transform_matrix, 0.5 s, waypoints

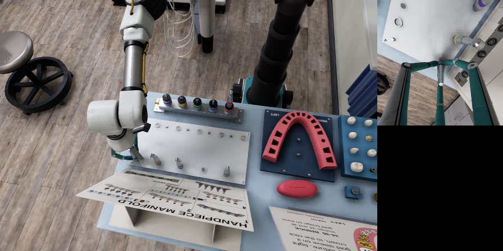R 655 -461 22, 0 0 -100, 100 2 0, 15, tips 0 -12 199, 13 8 199, -12 7 199. Base. Camera 905 -146 868, -42 -17 -89, -22 97 -8
matrix: -0.024 1.000 0.004 0.655 1.000 0.024 0.000 -0.461 0.000 0.004 -1.000 0.022; gripper: 0.015; thumb: 0.000 -0.012 0.199; index: 0.013 0.008 0.199; middle: -0.012 0.007 0.199
base: 0.000 0.000 0.000

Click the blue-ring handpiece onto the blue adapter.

matrix: -0.023 1.000 0.004 0.642 1.000 0.023 0.000 -0.449 0.000 0.004 -1.000 0.097; gripper: 0.000; thumb: 0.000 -0.008 0.198; index: 0.007 0.004 0.197; middle: -0.005 0.004 0.197
